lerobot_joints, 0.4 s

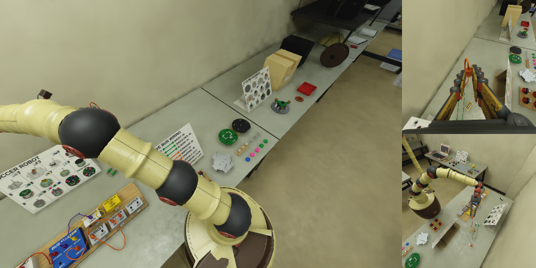R joints -28 50 -9 67 -54 84 -74, 787 155 551, 30 -75 -59, -92 -40 3, 15. Torso joints 353. Base. Camera 35 144 1076, 44 -42 -80, -69 -72 1
{"j1.pos": -28.3, "j2.pos": 49.6, "j3.pos": -8.6, "j4.pos": 67.2, "j5.pos": -53.8, "j6.pos": 83.9, "j7.pos": -73.5, "grip.pos": 11, "t1.pos": 352.9, "forward.pos": 0.0, "left.pos": 0.0, "turn_left.pos": 0.0}

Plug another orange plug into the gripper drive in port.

{"j1.pos": -28.2, "j2.pos": 49.4, "j3.pos": -8.5, "j4.pos": 67.5, "j5.pos": -53.8, "j6.pos": 83.7, "j7.pos": -73.5, "grip.pos": 0, "t1.pos": 352.9, "forward.pos": 0.0, "left.pos": 99.3, "turn_left.pos": 0.0}
